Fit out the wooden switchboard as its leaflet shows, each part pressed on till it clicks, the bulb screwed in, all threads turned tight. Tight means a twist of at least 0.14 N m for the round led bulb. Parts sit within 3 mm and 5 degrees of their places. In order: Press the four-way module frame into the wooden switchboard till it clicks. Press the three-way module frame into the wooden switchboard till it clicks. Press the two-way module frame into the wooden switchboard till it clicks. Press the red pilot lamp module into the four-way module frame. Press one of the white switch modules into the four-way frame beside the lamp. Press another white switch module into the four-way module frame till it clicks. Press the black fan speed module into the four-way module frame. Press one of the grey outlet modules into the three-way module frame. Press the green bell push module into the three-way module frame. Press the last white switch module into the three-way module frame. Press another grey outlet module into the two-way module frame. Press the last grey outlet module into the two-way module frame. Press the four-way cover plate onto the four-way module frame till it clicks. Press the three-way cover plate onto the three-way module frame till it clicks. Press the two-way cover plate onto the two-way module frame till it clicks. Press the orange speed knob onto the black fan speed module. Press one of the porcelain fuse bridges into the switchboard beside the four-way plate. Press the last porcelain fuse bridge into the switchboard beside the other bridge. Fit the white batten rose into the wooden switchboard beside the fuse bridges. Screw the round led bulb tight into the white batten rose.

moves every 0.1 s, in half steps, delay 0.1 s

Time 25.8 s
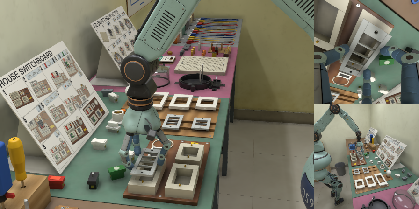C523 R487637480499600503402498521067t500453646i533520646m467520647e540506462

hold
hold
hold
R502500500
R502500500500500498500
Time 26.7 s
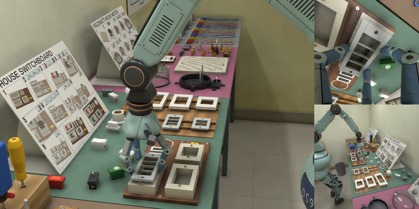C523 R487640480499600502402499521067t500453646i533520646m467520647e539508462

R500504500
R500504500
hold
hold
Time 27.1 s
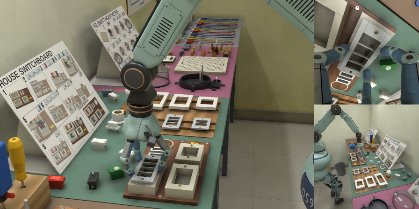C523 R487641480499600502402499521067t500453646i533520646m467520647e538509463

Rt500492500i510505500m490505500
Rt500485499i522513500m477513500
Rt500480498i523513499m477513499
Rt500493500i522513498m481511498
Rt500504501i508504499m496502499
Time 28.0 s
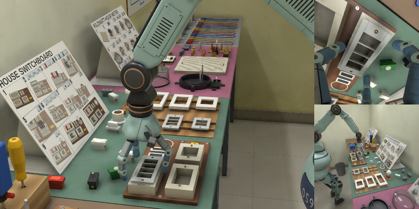C523 R487641480499600502402499521104t500445646i554532646m447531646e538509463

hold
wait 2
R500494500
R500486500
R500482500
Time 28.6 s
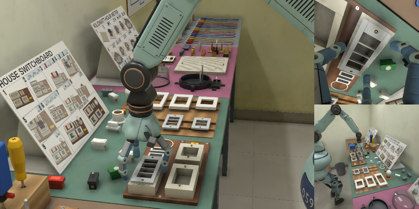C523 R487640480499600502402499521101t500445646i552530647m448530647e538508463

R502484500
R508488499499500496500
R515492495496500491500
R525494493495500485500
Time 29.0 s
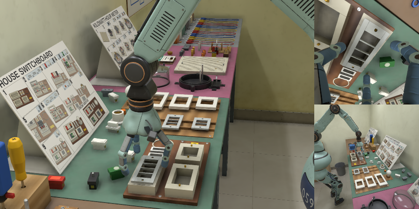C523 R488637480500600502402500521101t500445646i552530647m448530647e540506462

R531498492495500483500
R525502493496500487500
R518506497496500491500
R510510498497500494500
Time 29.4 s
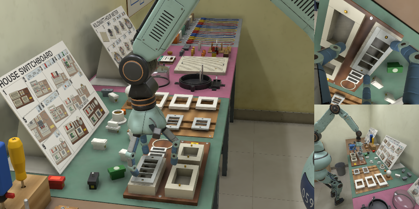C523 R494636478511599499403511521101t500445646i552530647m448530647e540507462

R502514500
R500516500
R500520500
R500526500i499501501m501501500
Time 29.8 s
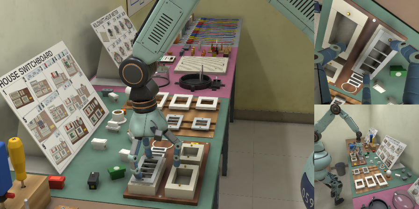C523 R495638478513599497403513521100t500445646i552529646m448529647e539508463

R502530500i498503501m501502500
Ri498504502m502503501
Ri498506503m503505502
R502514500i495506503m504506503
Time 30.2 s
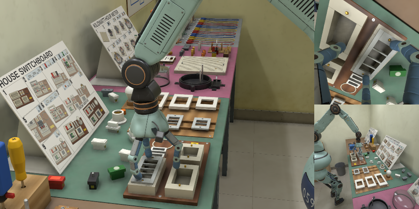C523 R495639478510599498403510521100t500445646i552528645m447529645e539508463

R502502500
R498488500
R498478498i500498498m500498499
R500480498
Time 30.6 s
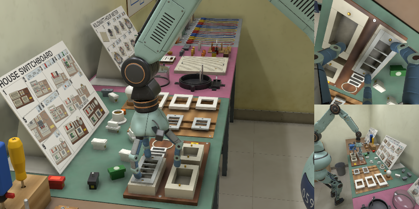C523 R495637478512599497403512521100t500445646i549534648m450534648e540507463

Ri503497499
hold
Rm499500500
R501498504i496498500m504498500
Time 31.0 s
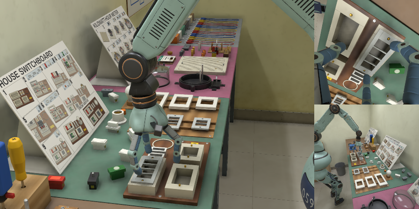C523 R495635478513599497403514521100t500445646i551530647m449529647e540506462

R503486516t500507500i488493500m512493500
R507474535t500499500i497498500m503498500
R511478569500500502500t500510499i486492499m514492499
R516488599501500504500t500496500i503502500m497502500
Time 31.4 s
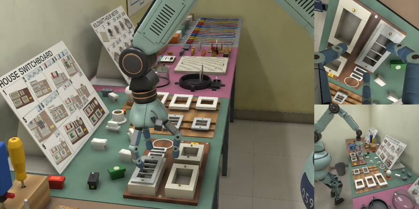C523 R495632482513599497403513521087t500449646i544526647m456525647e542505464

R517496613503500504500
R517500617503500506500
R518500619503500506500t500498500
R518500619503500506500
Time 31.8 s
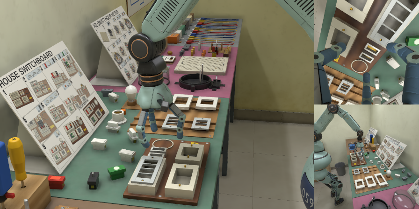C523 R499630505510599498403510521092t500445647i546527647m454527647e545506475

R517500617503500506500
R518500619503500508500
R517500617503500508500
R519502616503500508500
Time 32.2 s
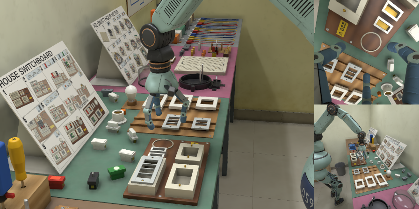C523 R502630531505600499402505521093t500445646i547527647m453527647e547510488

R519508614503500506500
R516518609503500506500
R512538585
R508552555503500504500
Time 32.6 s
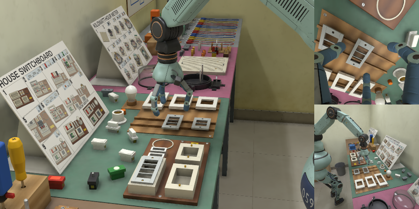C523 R505632555500600500402500521093t500445646i547527647m453527647e550518501

R503550528
R500538510
R500520500
hold
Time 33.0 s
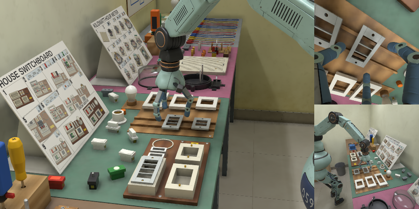C523 R506642563499600500402499521093t500445646i547527647m453527647e549527508

hold
R498506498
R494510501
R496516501
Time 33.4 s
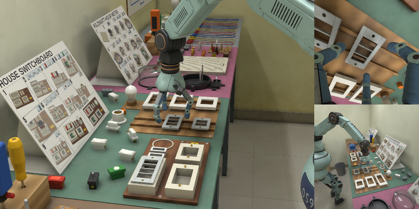C523 R506643563499600501402499521093t500445646i547527647m453527647e548527508

R498520500
R500516500
R500508500
R500506500
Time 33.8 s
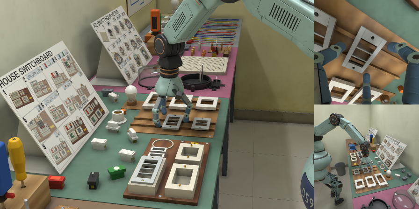C523 R505647563499600501402499521093t500445646i547527647m453527647e547530509

R500506500
R500504500
R500502500
hold
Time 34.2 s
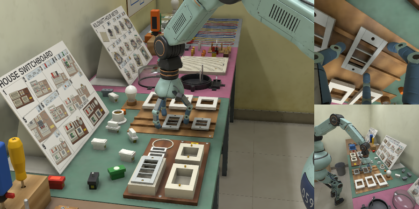C523 R505648563499600501402499521093t500445646i547527647m453527647e547530509

hold
Rt500510500i492495500m508495500
Ri487492500m513493500
hold
hold
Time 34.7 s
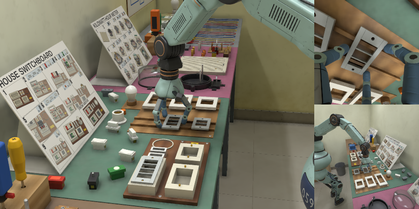C523 R505648563499600501402499521075t500453647i539523647m461523647e547530509

Rt500505500i492495499m507495499
Rt500507500i491494499m509493499
Rt500509499i490493498m510491498
Rt500511499m510490498
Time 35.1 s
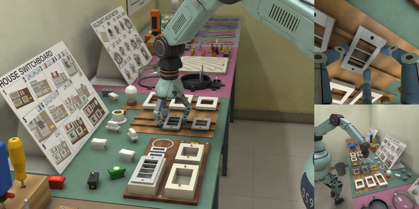C523 R505648563499600501402499521068t500453647i533520647m466521647e547530509

Rt500513498i494493497m509490497
Rt500515497i496493497m508489496
hold
hold
R500474498
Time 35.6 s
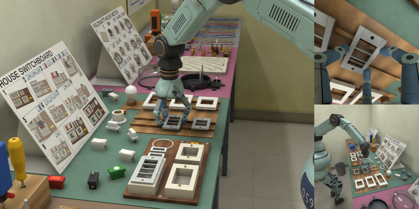C523 R505648563499600501402499521066t500453647i533520646m467520646e547530509

R500446490t500503500i503500502m497499501
R502432457t500505500i504499503m496499501
R503436418t500507500i505499503m496498502
R502456390500500498500t500509499i504497501m497496500
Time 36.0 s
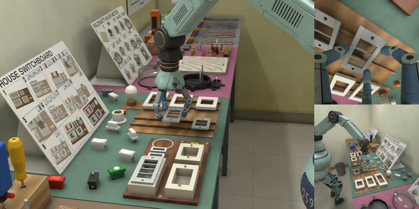C523 R505639560499600501402498521070t500453647i535521647m465521647e549522505

R502484380t500510499i502495500m499494500
R501496372t500510498i500493497m500492498
R501500372
R503500371
